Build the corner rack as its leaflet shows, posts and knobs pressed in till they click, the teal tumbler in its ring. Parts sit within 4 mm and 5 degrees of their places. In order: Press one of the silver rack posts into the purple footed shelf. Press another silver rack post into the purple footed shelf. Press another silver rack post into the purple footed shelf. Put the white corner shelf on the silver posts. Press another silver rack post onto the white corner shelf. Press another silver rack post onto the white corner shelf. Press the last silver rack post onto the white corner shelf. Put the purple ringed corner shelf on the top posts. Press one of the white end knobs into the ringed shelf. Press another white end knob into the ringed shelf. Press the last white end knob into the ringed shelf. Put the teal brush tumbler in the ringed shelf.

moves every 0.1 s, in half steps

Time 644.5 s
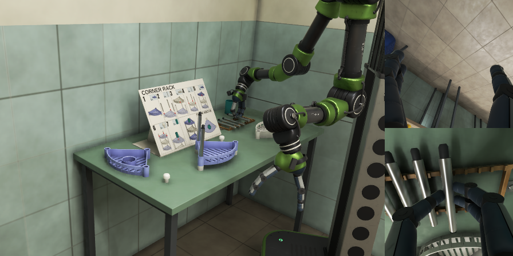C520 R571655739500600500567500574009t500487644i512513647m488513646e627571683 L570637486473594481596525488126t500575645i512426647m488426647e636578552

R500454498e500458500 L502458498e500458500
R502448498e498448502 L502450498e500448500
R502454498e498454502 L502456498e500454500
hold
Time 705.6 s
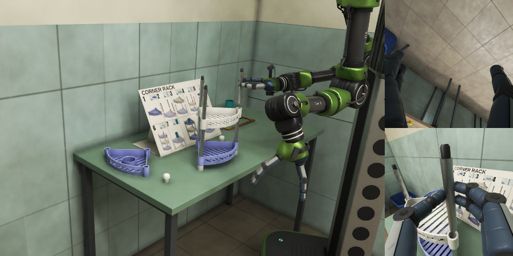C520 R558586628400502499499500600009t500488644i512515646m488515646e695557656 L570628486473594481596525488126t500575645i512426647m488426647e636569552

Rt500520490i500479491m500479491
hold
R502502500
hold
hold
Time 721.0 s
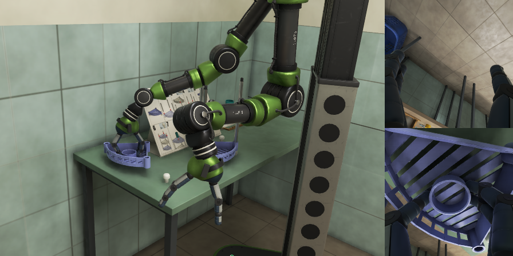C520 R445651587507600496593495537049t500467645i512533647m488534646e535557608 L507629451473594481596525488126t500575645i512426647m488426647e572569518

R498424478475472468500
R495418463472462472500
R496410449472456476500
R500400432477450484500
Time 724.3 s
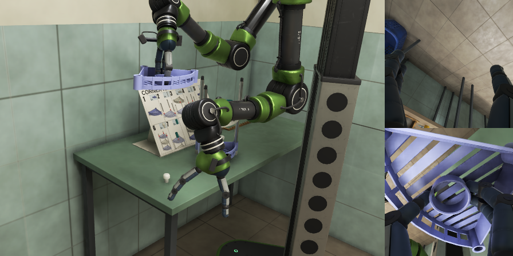C520 R483562534496600499474500596049t500467645i512533647m488534646e541550593 L513629463474595481596524488126t500575645i512426647m488426647e578569528

B484448499
B482442500
B480438500
B479434499
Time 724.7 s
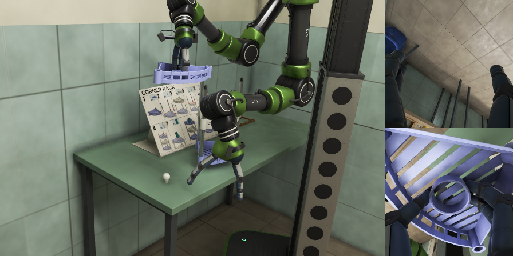C520 R496562557496600499474500596049t500467645i512533647m488534646e553550614 L526629486474595481596524488126t500575645i512426647m488426647e590569549

B478433499
B478432499
B479434499
B480436499
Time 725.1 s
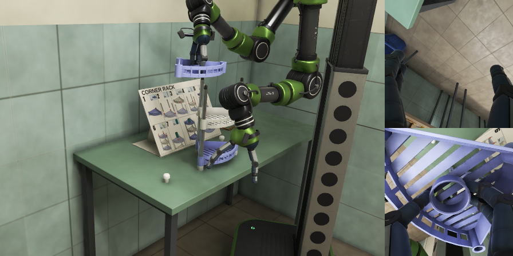C520 R511562583496600499474500597049t500467645i512533647m488534646e568550640 L540628512473594481596525487126t500575645i512426647m488426647e605569575

B481440500
B483445500
B485452499
B487460499
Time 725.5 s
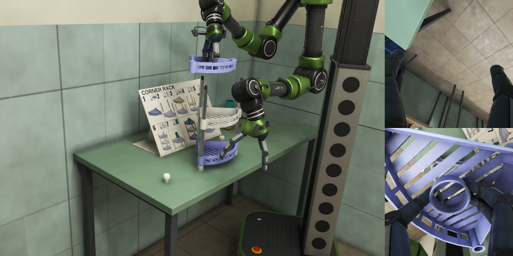C520 R522562604496600499474500597049t500467645i512533647m488534646e580550661 L552628532473594481596525487126t500575645i512426647m488426647e616569596

B490469500
B493478500
B496488500
hold
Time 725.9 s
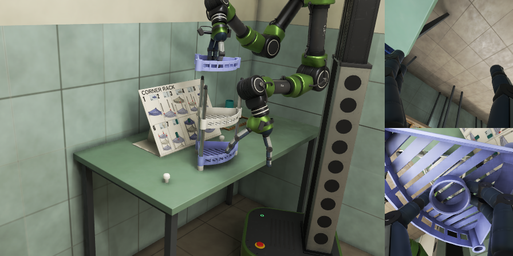C520 R527562611496600499474500597049t500467645i512533647m488534646e585550670 L556628540473594481596525487126t500575645i512426647m488426647e622569605

hold
hold
hold
hold
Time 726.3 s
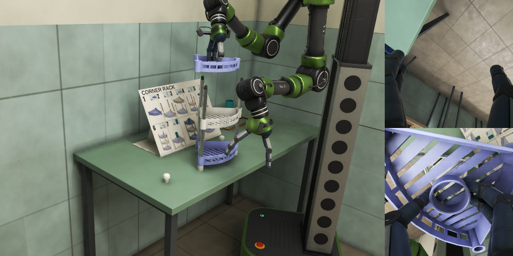C520 R526562610496600499474500597049t500467645i512533647m488534646e585550670 L555629539473595481596524487126t500575645i512426647m488426647e622569605

hold
hold
hold
hold
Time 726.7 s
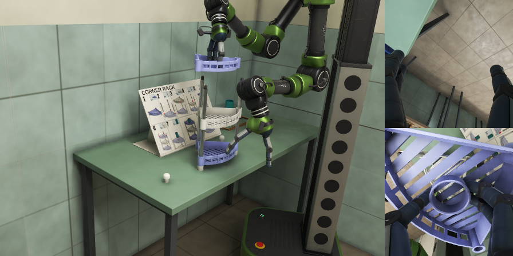C520 R526562610496600499474500597049t500467645i512533647m488534646e585550670 L556629539473594481596524487126t500575645i512426647m488426647e622569605

hold
hold
hold
Rt500525493m500477494
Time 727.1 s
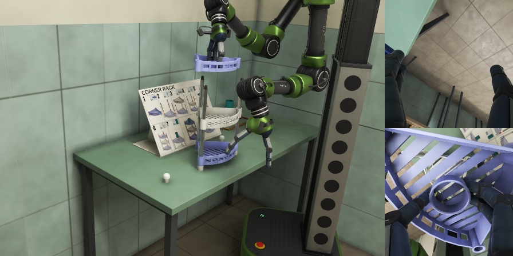C520 R526562610496600499474500597049t500467645i512533647m488534646e585550670 L556629539473595481596524487126t500575645i512426647m488426647e622569605

R506498503
R508498501
hold
R510498501
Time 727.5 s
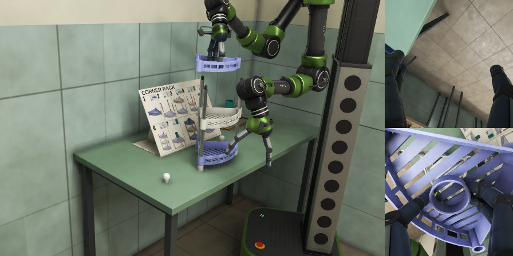C520 R527562610496600499474500597049t500467645i512533647m488534646e586550670 L556629539473595481596524487126t500575645i512426647m488426647e622569605

R512498501500498498500
R518496502
R522494500500496496500
R526496500500496496500
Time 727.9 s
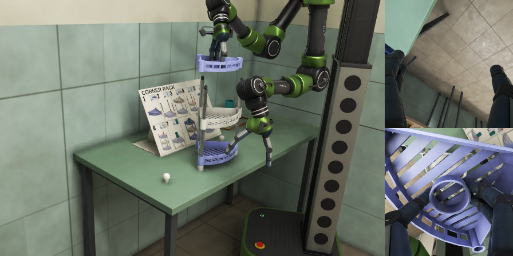C520 R529562610497600499473500596049t500467645i512533647m488534646e586550670 L556629539473595481596524487126t500575645i512426647m488426647e622569605

R528500498502494496500
R526510498
R524522500500496496500
R520536502
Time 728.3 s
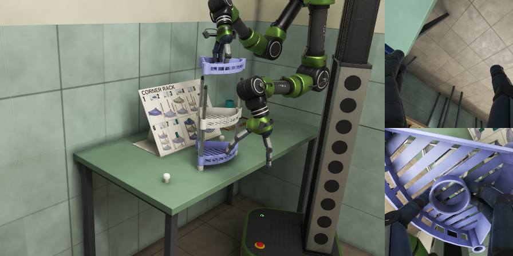C520 R533564609499600500470500596049t500467645i512533647m488534646e588551670 L556629539473595481596524487126t500575645i512426647m488426647e622569605

R514544501500498498500
R510536501
hold
R504506502
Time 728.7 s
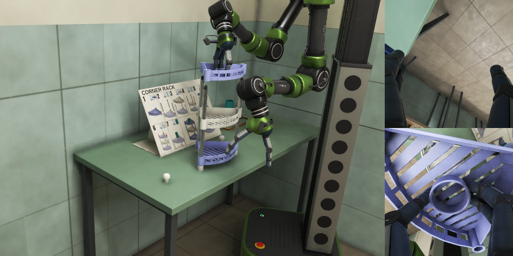C520 R534569609500600500470500595049t500467645i512533647m488534646e590553672 L556629539473595481596524487126t500575645i512426647m488426647e622569605

hold
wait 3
R502498502
R502502500
R500506500
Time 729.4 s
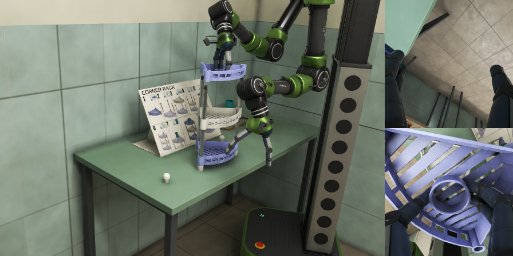C520 R534570609500600500470500595049t500467645i512533647m488534646e590554672 L556629539473595481596524487126t500575645i512426647m488426647e622569605

R498510498502502502500
R498512498
R500514498
R502514500
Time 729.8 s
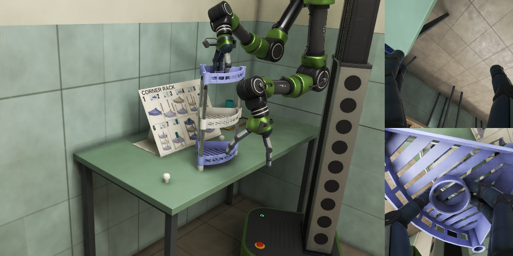C520 R533572609499600501471499596049t500467645i512533647m488534646e591554672 L556629539473595481596524487126t500575645i512426647m488426647e622569605

R502514502
R502514502
R502512502
R502512502
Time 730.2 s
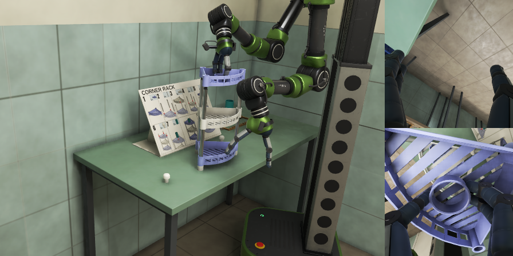C520 R533575609499600501471499596049t500467645i512533647m488534646e592554672 L556629539473595481596524487126t500575645i512426647m488426647e622569605

R504512502
R504516502
R502514502
R502512502
